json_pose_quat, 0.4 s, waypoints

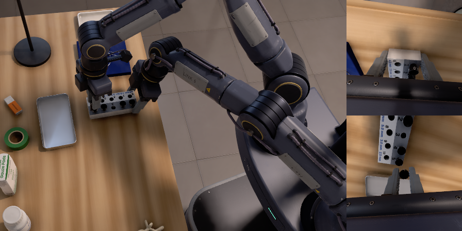R 516 -385 927, 8 11 -99, -16 98 10, 17. L 396 -391 861, 34 -5 -94, 15 99 0, 60. Camera 665 220 1941, -28 -42 -86, -91 39 11
{"right": {"position": [0.516, -0.385, 0.927], "rotation": [0.047, -0.077, 0.994, 0.053], "gripper": 0.017}, "left": {"position": [0.396, -0.391, 0.861], "rotation": [0.173, 0.076, 0.982, -0.013], "gripper": 0.060}}

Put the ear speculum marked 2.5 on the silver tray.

{"right": {"position": [0.569, -0.388, 0.911], "rotation": [0.214, -0.218, 0.948, 0.092], "gripper": 0.013}, "left": {"position": [0.396, -0.391, 0.860], "gripper": 0.054}}
